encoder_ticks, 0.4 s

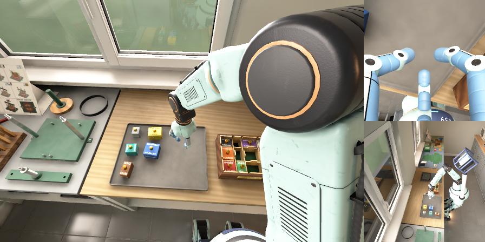R joints -30 25 112 -8 37 132, 378 222 105, 0 -2 -100, -11 -99 2, 30, tips 0 -23 146, 20 12 146, -20 11 147. Torso joints 270. Base. Head 3 54. Camera 46 214 709, 58 3 -81, 5 -100 0
1710,2328,3321,1958,2473,3553,30,0,-23,146,20,12,146,-20,11,147,270,0,0,2048,2081,2666

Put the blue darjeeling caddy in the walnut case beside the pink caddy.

1575,2404,3201,1955,2521,3494,29,0,-23,146,20,12,146,-20,11,146,270,0,0,2048,2081,2666
